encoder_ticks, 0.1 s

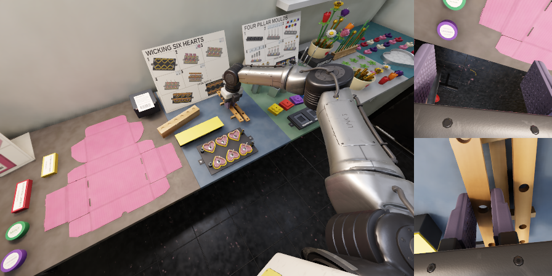R joints 91 54 -113 69 99 -69 24, 591 -477 831, 0 0 -100, -18 -98 0, 19. L joints 101 48 -93 69 95 -97 21, 620 408 1043, 0 0 -100, 0 -100 0, 94. Torso joints 265. Camera 215 -42 1400, 42 -32 -85, -61 -79 0
3079,2659,766,2832,3170,1260,2321,19,3193,2598,993,2835,3126,940,2287,94,265

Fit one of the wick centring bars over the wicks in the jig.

3122,2680,769,2883,3163,1222,2338,9,3191,2600,992,2837,3126,942,2288,94,267
